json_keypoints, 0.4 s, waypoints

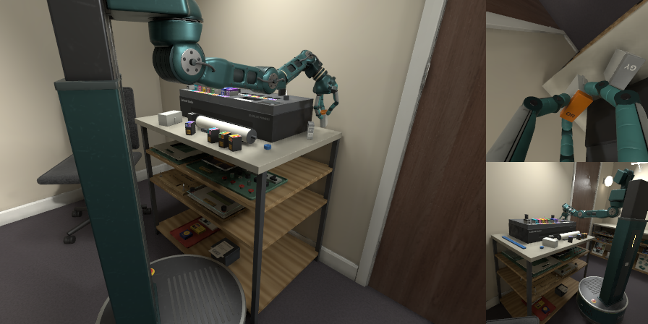R 732 184 882, 26 -1 -96, -66 73 -19, 37, tips 0 -3 149, 34 20 152, -34 19 152. Base. Camera -34 -715 1107, 35 85 -38, 93 -38 2
{"arm": {"points": [700.5, 185.4, 997.8, 751.0, 163.6, 887.4, 713.2, 205.3, 876.7], "thumb": [0.0, -3.0, 149.3], "index": [33.8, 19.5, 152.0], "middle": [-33.6, 19.4, 151.8]}, "base": [0.0, 0.0, 0.000]}

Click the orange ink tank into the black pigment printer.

{"arm": {"points": [699.0, 185.8, 1038.8, 746.9, 171.9, 927.6, 721.4, 205.0, 920.5], "thumb": [0.0, 4.5, 145.2], "index": [12.8, 7.5, 144.0], "middle": [-12.9, 7.6, 144.8]}, "base": [-0.1, 0.0, 0.000]}
